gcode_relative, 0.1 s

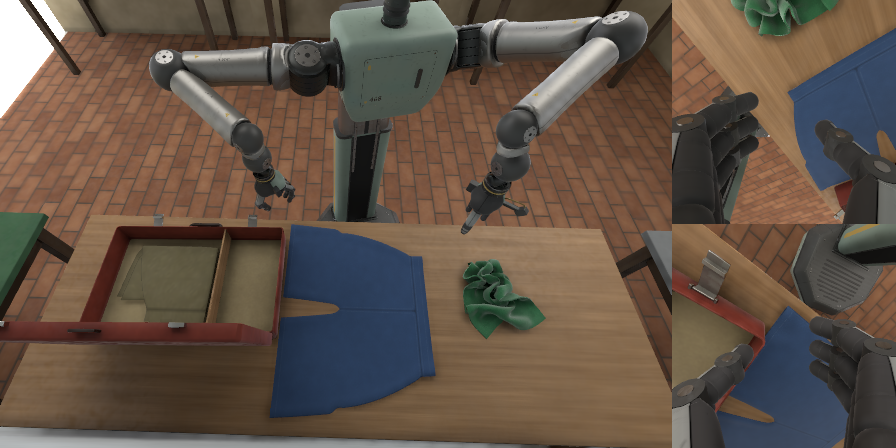R 229 -390 192, -9 10 -99, -45 89 13, 52, tips 0 -38 145, 23 31 147, 0 31 147, -23 31 147. L 498 130 311, -1 0 -100, 63 -78 0, 52, tips 0 38 145, 23 -31 147, 0 -31 147, -23 -31 147. Base. Camera 889 -351 1100, -50 12 -86, 22 97 1

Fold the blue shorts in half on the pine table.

T1 G91 G1 X1.2 Y1.4 Z-0.3 A-0.5 B0.1 C1.0 S36.9
T1 M100 (thumb) 0.0 12.8 -2.9
T1 M100 (index) 0.0 -7.7 -1.9
T1 M100 (middle) 0.0 -7.7 -1.9
T1 M100 (ring) 0.0 -6.9 -2.0
T2 G91 G1 X-1.4 Y-1.9 Z-2.9 A0.3 B0.1 C0.9 S37.5
T2 M100 (thumb) 0.0 -13.6 -1.9
T2 M100 (index) 0.0 6.8 -1.0
T2 M100 (middle) 0.0 6.8 -1.0
T2 M100 (ring) 0.0 6.8 -1.0
